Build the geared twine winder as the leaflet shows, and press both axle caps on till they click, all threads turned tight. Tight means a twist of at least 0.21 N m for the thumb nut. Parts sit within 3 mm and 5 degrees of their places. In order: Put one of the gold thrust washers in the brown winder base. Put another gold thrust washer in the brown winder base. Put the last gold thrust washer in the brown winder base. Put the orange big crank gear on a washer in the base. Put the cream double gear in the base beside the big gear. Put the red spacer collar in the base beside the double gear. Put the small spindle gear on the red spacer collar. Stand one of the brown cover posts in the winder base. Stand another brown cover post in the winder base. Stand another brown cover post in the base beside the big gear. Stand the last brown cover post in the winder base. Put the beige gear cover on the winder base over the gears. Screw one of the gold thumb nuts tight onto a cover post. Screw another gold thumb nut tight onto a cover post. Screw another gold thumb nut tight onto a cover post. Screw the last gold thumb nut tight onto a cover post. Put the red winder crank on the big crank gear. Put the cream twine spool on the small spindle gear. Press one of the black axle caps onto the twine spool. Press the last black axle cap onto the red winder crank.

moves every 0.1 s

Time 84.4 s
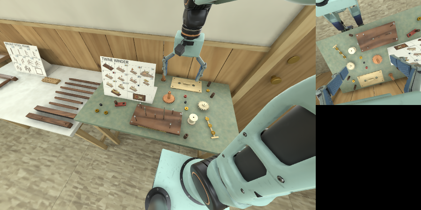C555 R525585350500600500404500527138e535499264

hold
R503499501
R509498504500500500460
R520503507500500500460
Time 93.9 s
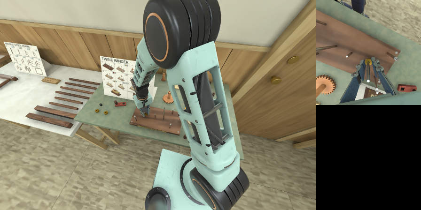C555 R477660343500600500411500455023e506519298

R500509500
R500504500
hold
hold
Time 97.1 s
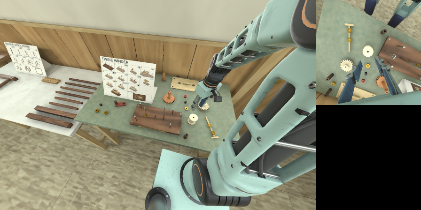C555 R560631337499600500411500455047e541502275

R545522485e509505513
R543524484e510507516
R541526483e514508518
R539530482
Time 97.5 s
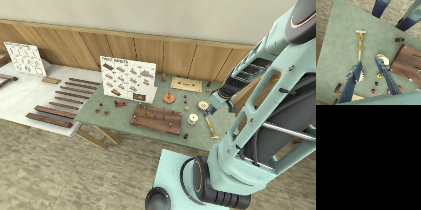C555 R578642330499600500411500455047e546504282

R534532483
R525531487
R516528491
R508521495
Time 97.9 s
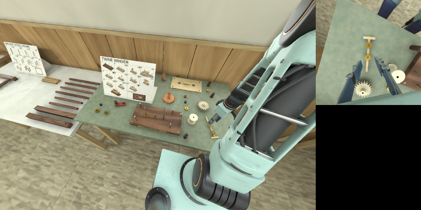C555 R588655325500600500411500455047e556510291

R503514498
R501508500
R500504500
hold
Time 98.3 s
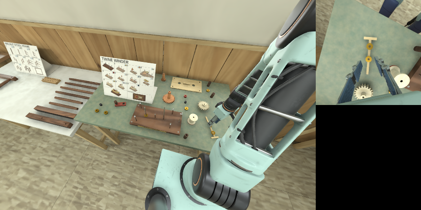C555 R589658325500600500411500455047e558512293

hold
hold
R499505501
R499509500
R500514500
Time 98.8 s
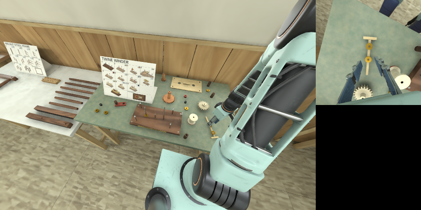C555 R588660325500600500411500455047e559513295

R500516500
R500513500501500500500
R499508500
R500504500
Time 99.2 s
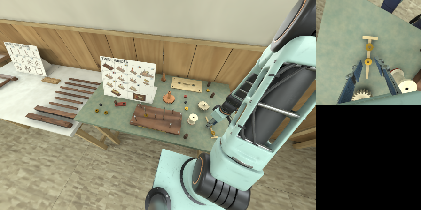C555 R588666325500600501411500455047e562516298

R500502500
hold
hold
R500500500500500500460
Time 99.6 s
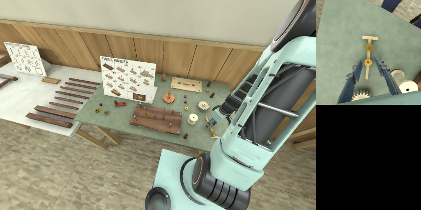C555 R588666325500600501411500455047e562516298

R500500500500500500460
R500500500500500500460
R500500500500500500460
R500500500500500500470
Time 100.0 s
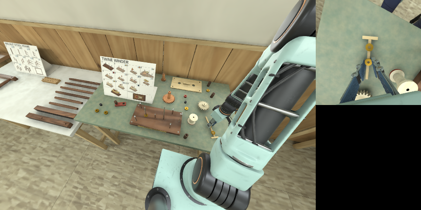C555 R588666325500600501411500455023e562516298

hold
hold
hold
R500493500
R500486501
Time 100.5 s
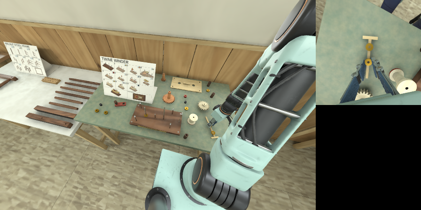C555 R588664325500600501411501455023e562516297

R497482503
R493481509500499500500
R483480519
R474481527499498500500
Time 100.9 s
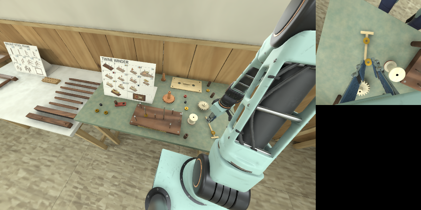C555 R583656331500600501411501454023e555511294

R468482531500497500500
R463484530
R460484528500498501500e475497500
R458486525500497501500
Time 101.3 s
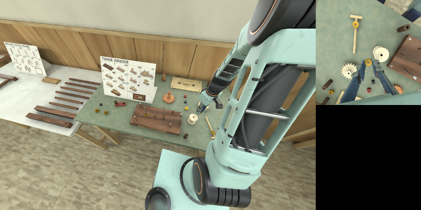C555 R566648344500600501413500450023e544510294

R456488522500497500500
R455488519500498500500
R452489515500498501500
R451490511500497501500
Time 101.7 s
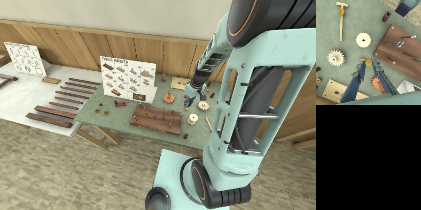C555 R546643351500600500415500447023e535509293

R451491506
R450492502501498501500
R450494498501497501500
R450496494500497500500
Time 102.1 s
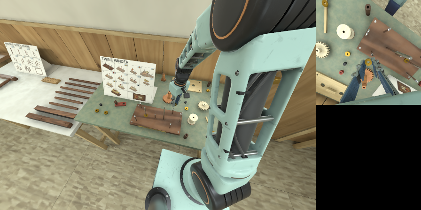C555 R524640351500600501417500444023e528508289

R451498490500498500500
R451500486500498501500
R453503482500497501500
R457507481
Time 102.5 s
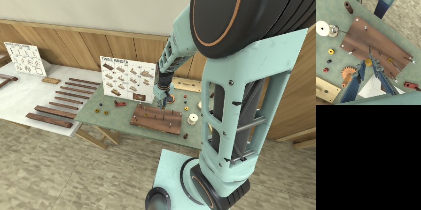C555 R503641345500600501419501441023e521507286

R464512482499498501500e482503497
R474514484e484504500
R486513490e491504503
R495511496500500500500e495503505
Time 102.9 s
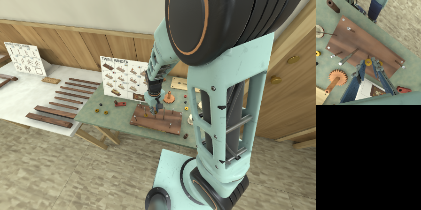C555 R493647339499600500420500440023e514509286

R499506499
R500503500
R500502500
hold
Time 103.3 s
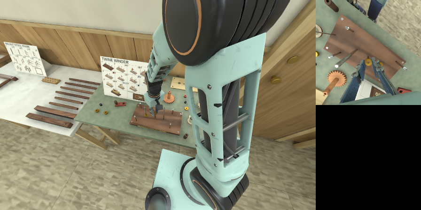C555 R493648339499600500420500440023e514510287

hold
R500500500
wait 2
R501503500
R501505500
R500507500
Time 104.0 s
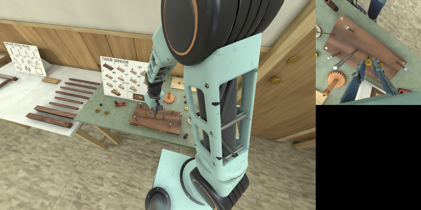C555 R493650339499600500420500440023e513510288

R500509499500501500500
R501512499
R501516500
R500520500
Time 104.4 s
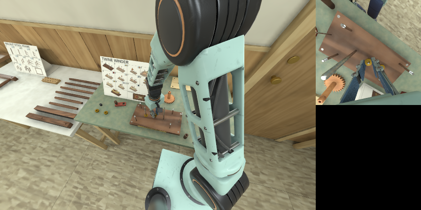C555 R493656339500600500419500441023e511513291

R500522500
R500517500
R500510500
R500504500
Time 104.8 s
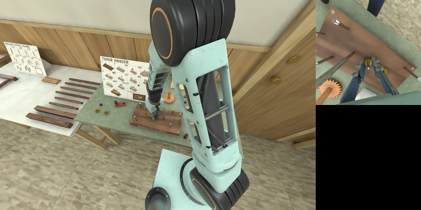C555 R493662339500600500419500441023e509517296

hold
hold
R500500500500500500512
hold
hold
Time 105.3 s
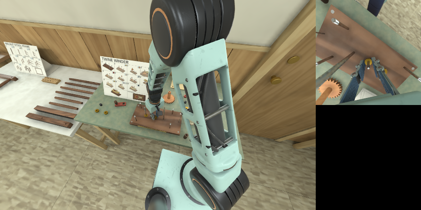C555 R493662339499600500419500441030e509517296

hold
R500498500
R500492500
R500484500
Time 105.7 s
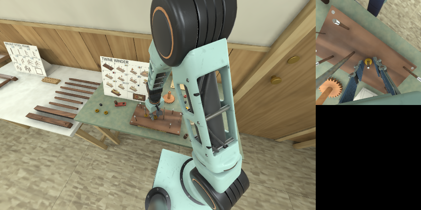C555 R493661339499600500419500441035e510516295

R500471500500500499500
R501459500499500499500
R504451500498501499500
R508449501497502498512
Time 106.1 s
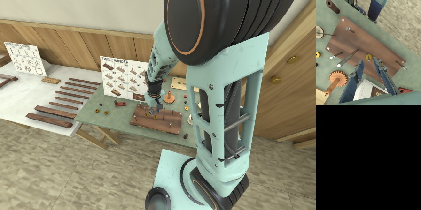C555 R494644339500600499419500441035e515509285

R513451502496502497500
R520454502496502497500
R529457503497502498500
R536464502497502498500
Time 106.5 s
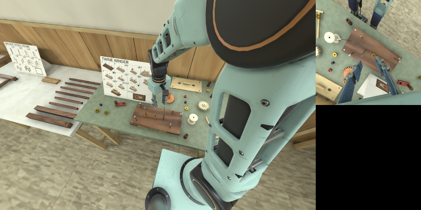C555 R502624340503600495417500444047e523503275

R544474500496502497500
R548484499496502497500
R551494497496502497500
R552502495496502497500
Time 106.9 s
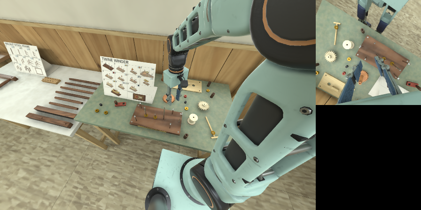C555 R523616339507599490416500446047e530501272

R551508492496502498500
R549513490497502498500
R548517489497502497500
R547520487496502497500
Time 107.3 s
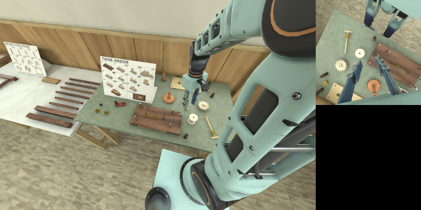C555 R545621335509598484414499449047e533502275

R544522486497502497500e501505514
R543524484497501497500
R541526483497501497500
R541528482497502497500
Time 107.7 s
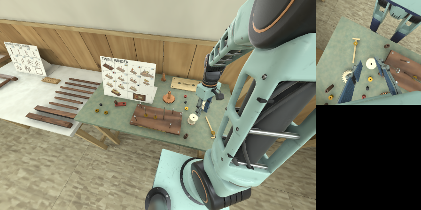C555 R564632328511597479413500451047e535504282

R539529481497502497500
R537530479497502498500
R534531480497502498500
R531532480497502497500
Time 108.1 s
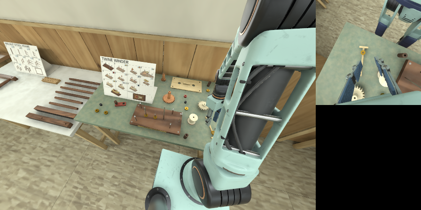C555 R580645320513596473411499454047e539510294

R525530482
R519526485499500499500
R511518492
R505512496
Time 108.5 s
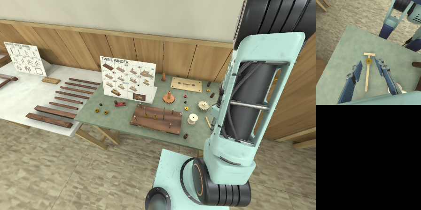C555 R589657313514595471411500455047e544516303

R501507498
R500504500
hold
R500501500
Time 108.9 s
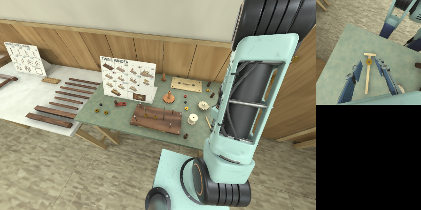C555 R589659313515595471411500455047e545517304

hold
hold
hold
R500504500
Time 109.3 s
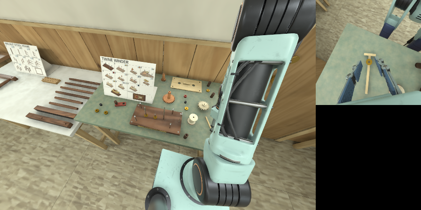C555 R589659313515595471411500455047e545517304

R500508500
R500513501
R499515501
R499512500500501499500
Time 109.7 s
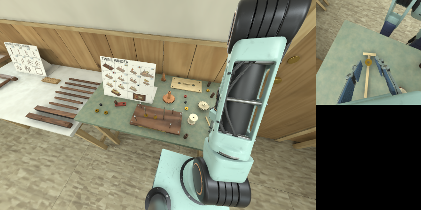C555 R589665313515595471411500455047e546520308

R500508500
R500504500
hold
hold
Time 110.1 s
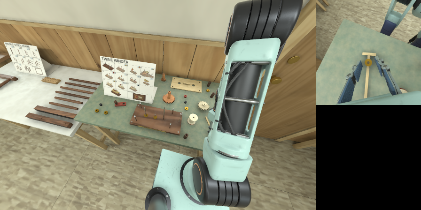C555 R589666313515594471410501456047e546522310

R500500500501499500460
R500500500500500500460
R500500500500500500460
R500500500500500500465
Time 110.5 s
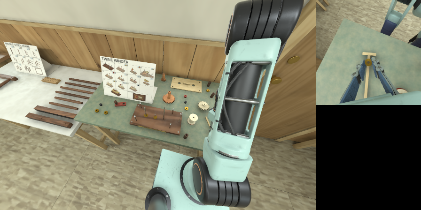C555 R589666313515595472411501455023e546522310

R500500500
hold
hold
hold
R500493500
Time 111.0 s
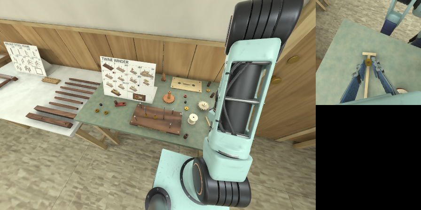C555 R589666313515595471411501455023e546522310

R499484500e493490489
R493471501e487482480
R485463504e484477471
R475461507e481477469
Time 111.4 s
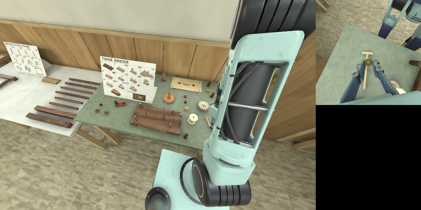C555 R585653314515595472411501455023e541514301

R466464509e481480469
R460467511e482484471
R457471512
R456473513
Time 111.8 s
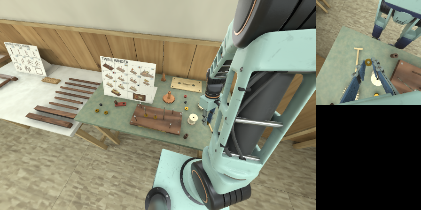C555 R567639319516595472411502455023e533507288

R454474514
R454477514
R453478514
R452480514
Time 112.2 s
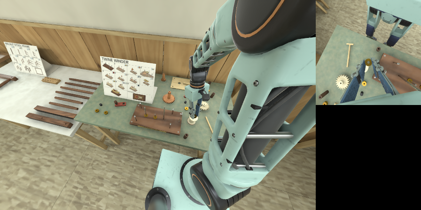C555 R547628325516595472411502455023e529504280

R452480514
R452482514
R452484514
R451486514
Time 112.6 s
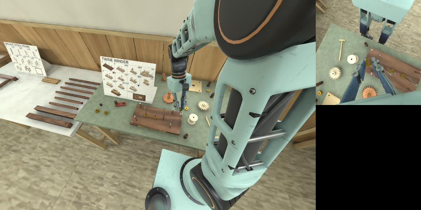C555 R526620331516595471411501455023e525504279

R453489513
R459494512e483506507
R466498510
R477503507
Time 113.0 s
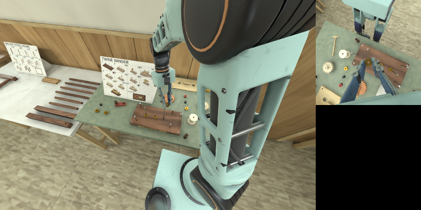C555 R509618336516594471411501455023e518507283

R488506503
R496506501
hold
R500502500
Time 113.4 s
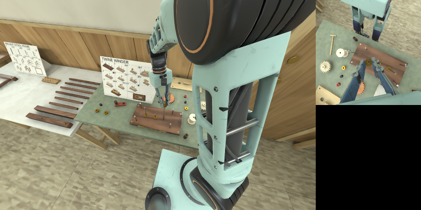C555 R507620336515595471411501455023e516508284

hold
hold
hold
R501503500500500501500
R501506500
